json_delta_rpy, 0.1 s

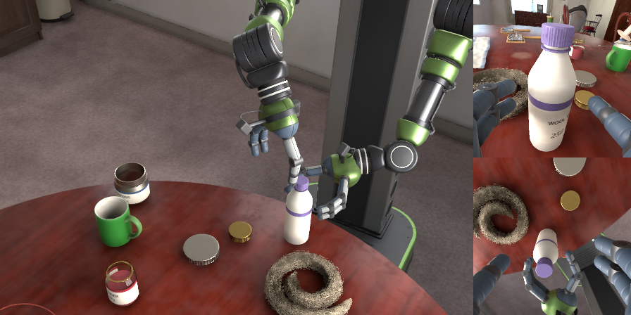R 561 10 231, -1 0 -100, -45 -89 1, 94, tips 0 -56 145, 12 55 146, -12 55 147. L 495 58 100, 93 -31 -21, -32 -95 0, 80, tips 0 49 145, 12 -48 147, -12 -48 147. Camera 1340 385 950, -66 -40 -63, -51 86 0

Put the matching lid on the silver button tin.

{"right": {"position": {"x": 13.9, "y": -16.3, "z": 11.4}, "rotation": {"roll": 0.0, "pitch": 0.1, "yaw": 2.0}, "grip": 0.76}, "left": {"position": {"x": 4.6, "y": -2.0, "z": 12.5}, "rotation": {"roll": 0.1, "pitch": 0.0, "yaw": -1.6}, "grip": 0.74, "thumb": {"thumb_x": 0.0, "thumb_y": 7.9, "thumb_z": 0.2}, "index": {"index_x": 0.0, "index_y": -7.9, "index_z": 0.1}, "middle": {"middle_x": 0.0, "middle_y": -8.5, "middle_z": 0.0}}}
